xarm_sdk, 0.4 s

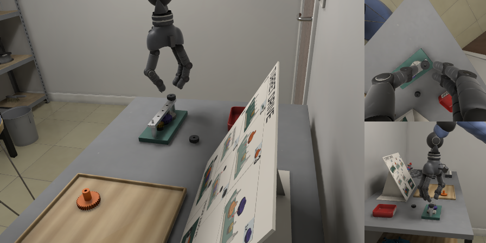R 763 83 936, 0 -1 -100, 89 46 0, 33, tips 0 -28 176, 15 27 178, -15 27 178. Base. Camera 795 -805 1282, -1 88 -48, 100 -4 -8
arm.set_servo_cartesian([762.6, 82.8, 935.6, 179.9, 0.4, 117.2])
arm.set_gripper_position(185)
arm.move_thumb(0.0, -28.4, 176.2)
arm.move_index(15.2, 27.3, 177.9)
arm.move_middle(-15.2, 27.1, 177.8)
base.move(0.0, 0.0, 0.0)

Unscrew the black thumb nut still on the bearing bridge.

arm.set_servo_cartesian([759.9, 82.9, 923.8, 180.0, 0.5, 110.2])
arm.move_thumb(0.0, -27.8, 176.1)
arm.move_index(15.2, 27.4, 177.8)
arm.move_middle(-15.2, 26.6, 177.8)
